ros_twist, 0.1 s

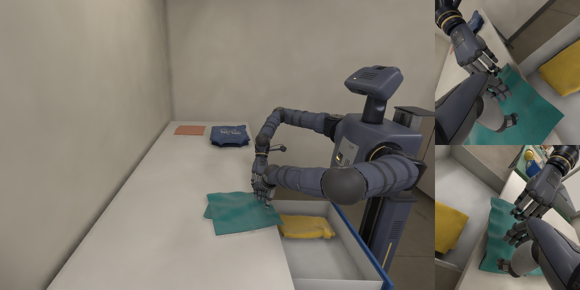R 430 -107 865, 5 0 -100, 14 99 1, 34, tips 15 22 124, 21 72 125, 4 71 125, -13 72 122, -27 74 109. L 435 28 866, 5 0 -100, 4 100 0, 34, tips 15 -22 124, 21 -72 125, 4 -71 125, -13 -72 122, -27 -73 109. Base. Camera 644 899 1487, 0 -93 -38, -100 0 0

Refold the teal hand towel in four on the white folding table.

right_twist: {linear: {x: 0.008, y: 0.001, z: 0.035}, angular: {x: -0.01, y: 0.04, z: -0.38}}
right_gripper: {position: 0.034}
right_thumb: {thumb_x: 0.000, thumb_y: 0.000, thumb_z: 0.000}
right_index: {index_x: 0.000, index_y: 0.000, index_z: 0.000}
right_middle: {middle_x: 0.000, middle_y: 0.000, middle_z: 0.000}
right_ring: {ring_x: 0.000, ring_y: 0.000, ring_z: 0.000}
right_little: {little_x: 0.000, little_y: 0.000, little_z: 0.000}
left_twist: {linear: {x: 0.033, y: 0.033, z: 0.045}, angular: {x: -0.01, y: 0.04, z: 0.04}}
left_gripper: {position: 0.034}
left_thumb: {thumb_x: 0.000, thumb_y: 0.000, thumb_z: 0.000}
left_index: {index_x: 0.000, index_y: 0.000, index_z: 0.000}
left_middle: {middle_x: 0.000, middle_y: 0.000, middle_z: 0.000}
left_ring: {ring_x: 0.000, ring_y: 0.000, ring_z: 0.000}
left_little: {little_x: 0.000, little_y: 0.000, little_z: 0.000}
cmd_vel: {linear: {x: 0.000, y: 0.000}, angular: {z: 0.00}}
